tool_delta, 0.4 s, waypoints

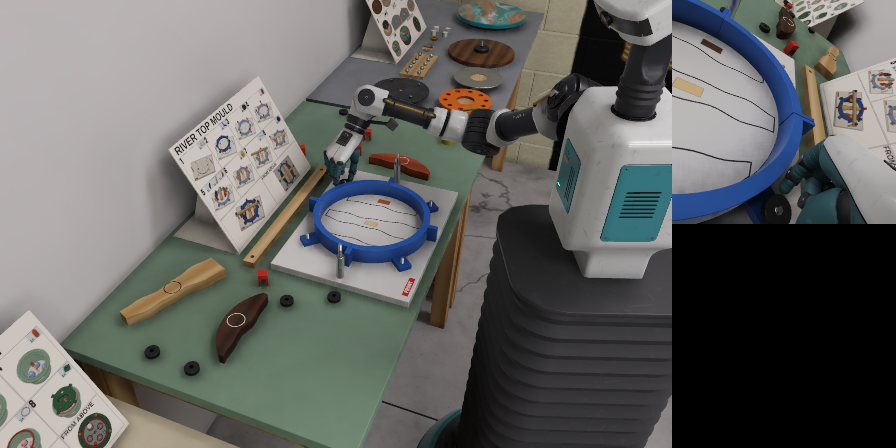R 16 921 1369, -1 100 -1, -67 -1 -74, 20, tips 14 22 124, 15 72 125, 7 43 74, -10 40 66, -22 39 59. Base. Camera 970, 0 61 79, 100 1 0

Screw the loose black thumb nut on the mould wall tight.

R500500500500500500493t500505500i500496500m500500499r500500500l500500500 B500500500
